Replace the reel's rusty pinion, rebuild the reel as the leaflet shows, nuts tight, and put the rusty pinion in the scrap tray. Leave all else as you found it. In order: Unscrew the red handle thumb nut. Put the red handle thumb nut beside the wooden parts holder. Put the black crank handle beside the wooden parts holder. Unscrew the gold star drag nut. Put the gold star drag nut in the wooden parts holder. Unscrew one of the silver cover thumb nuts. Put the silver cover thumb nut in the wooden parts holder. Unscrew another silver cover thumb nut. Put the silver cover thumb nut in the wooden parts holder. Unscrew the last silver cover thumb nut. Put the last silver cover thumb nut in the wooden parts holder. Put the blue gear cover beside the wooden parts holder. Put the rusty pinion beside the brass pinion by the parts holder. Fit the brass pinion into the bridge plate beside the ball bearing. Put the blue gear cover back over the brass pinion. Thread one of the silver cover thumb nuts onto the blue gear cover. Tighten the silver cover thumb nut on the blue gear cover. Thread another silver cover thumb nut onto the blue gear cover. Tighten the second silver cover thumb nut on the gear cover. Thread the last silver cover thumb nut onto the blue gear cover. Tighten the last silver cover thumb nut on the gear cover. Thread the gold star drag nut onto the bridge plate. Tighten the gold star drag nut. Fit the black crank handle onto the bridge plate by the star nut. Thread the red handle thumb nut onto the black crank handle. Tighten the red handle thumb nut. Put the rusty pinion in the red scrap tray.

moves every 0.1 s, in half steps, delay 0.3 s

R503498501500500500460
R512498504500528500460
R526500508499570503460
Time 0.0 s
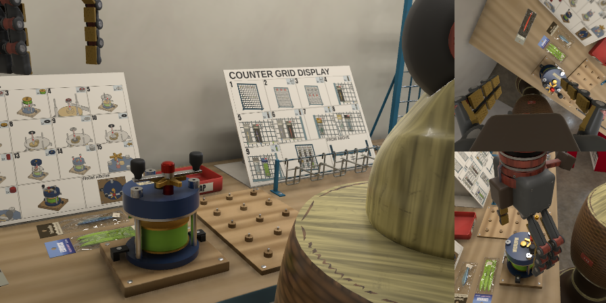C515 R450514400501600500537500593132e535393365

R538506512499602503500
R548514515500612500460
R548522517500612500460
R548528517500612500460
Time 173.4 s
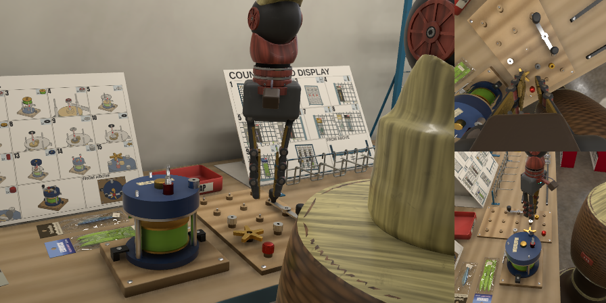C515 R522564437500600500599500485023e544404390

R440452462498610501500
R437458461499610503500
R437466459497608503500
R440478462497608503500
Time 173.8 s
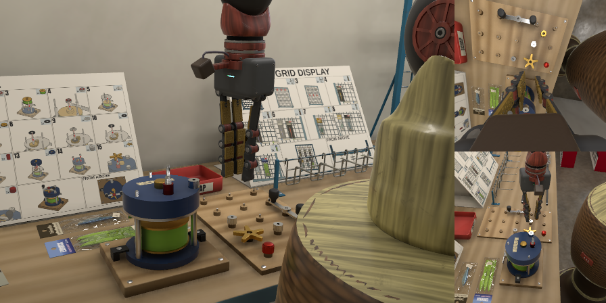C515 R510554429501600501560500420023e544399379

R451496470499610503500
R467512480499592503500
R486516490499550503500
R497512497
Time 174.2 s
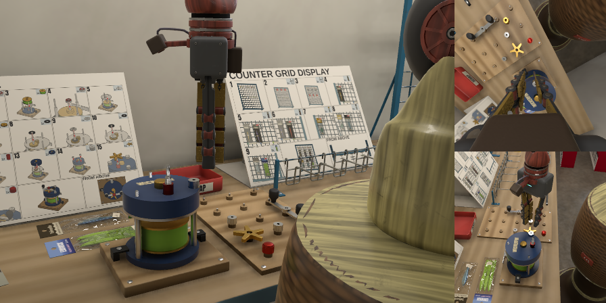C515 R497547422501600501488501401023e543397374

hold
hold
R502498499
hold
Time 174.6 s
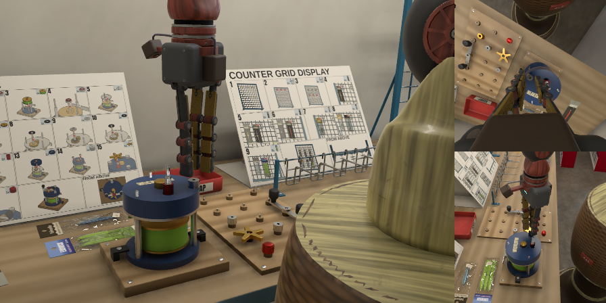C515 R493550419501600500448501414023e540398375

hold
hold
hold
hold
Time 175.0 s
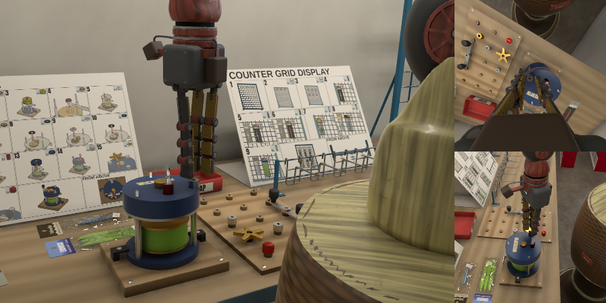C515 R493550419500600500449500414023e540398375

hold
R503496501
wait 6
R504510499
R503520497
R501524497
R500516500
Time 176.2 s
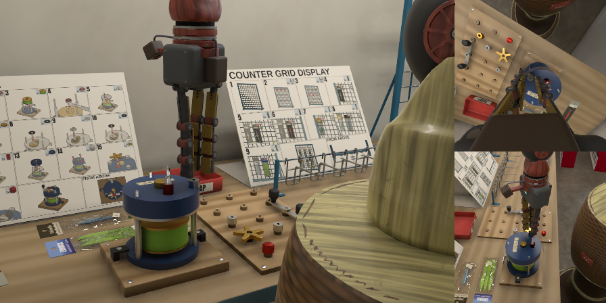C515 R493550419500600500449500414023e540398375

R502508499
hold
hold
R504498499500502500486
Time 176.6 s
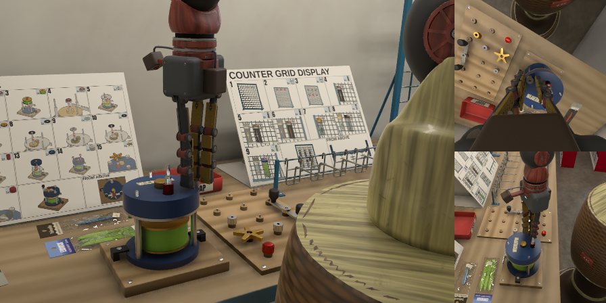C515 R493555419500600500449500414023e537400378

R502498499
R502498499500500500500
hold
hold
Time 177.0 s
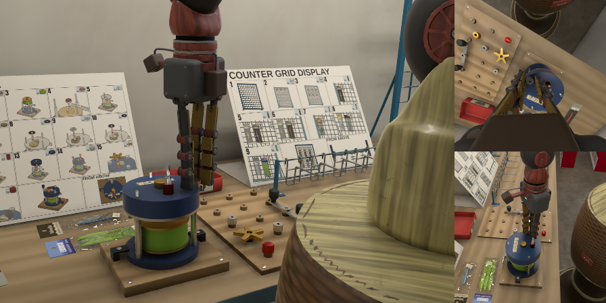C515 R493555419500600500448500414023e537400378

hold
hold
hold
hold
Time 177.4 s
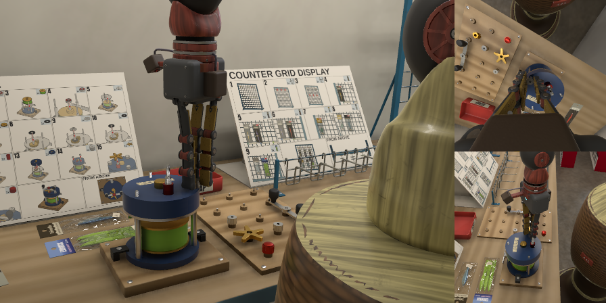C515 R493555419500600500448500414016e537400378

hold
hold
hold
R502496499500454500500
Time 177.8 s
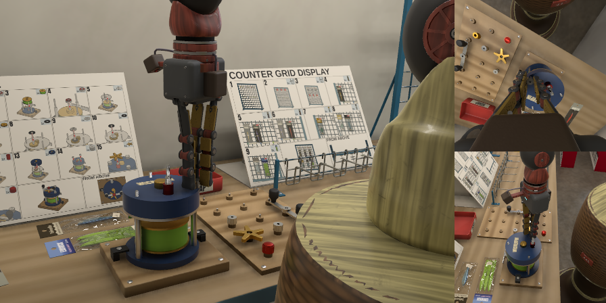C515 R493555419500600500448500415015e537400378

R502496499500408500500
R502496499500382500500
R502496499502382499500
R502496499502382499500
R502496499500382500500
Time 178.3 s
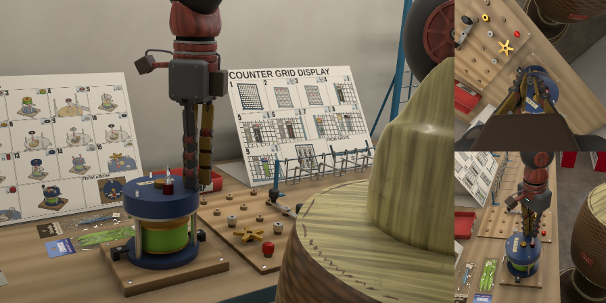C515 R493555419500600500486500401015e537400378

R502496499500382500500
R502496499500382500500
R502496499500380500500
R502496499500380500500
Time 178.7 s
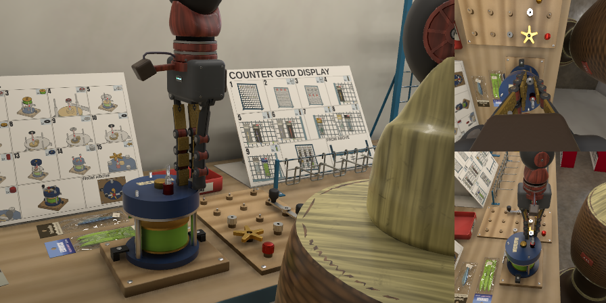C515 R493555419500600500556500417015e537400378

R502496499500382500500
R504496499502382499500
R504496499502382499500
R504496499500382500500
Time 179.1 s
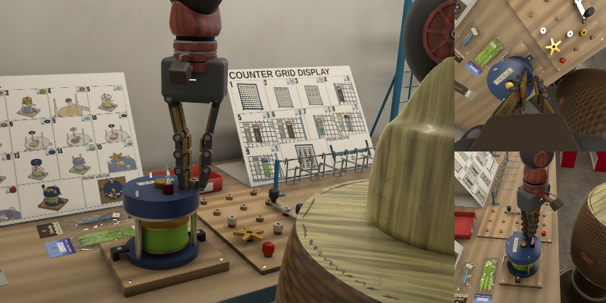C515 R493555419500600500600500496015e537400378

R504496499499382498500
R504496499501382497500
R504496499502380499500
R504496499500380500500
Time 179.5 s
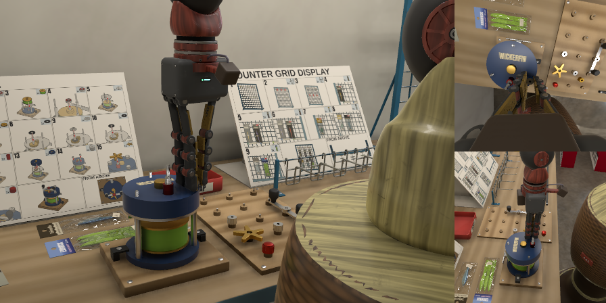C515 R493555419500600500570500571015e537400378

R504496499500382500500
R504496499501382497500
R504496499502382499500
R504496499502382499500
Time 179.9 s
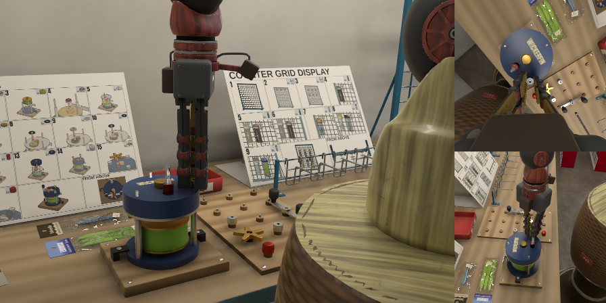C515 R493555419499600500494500600015e537400378

R504496499502382499500
R504496499502380499500
R504496499502380499500
R504496499502382499510
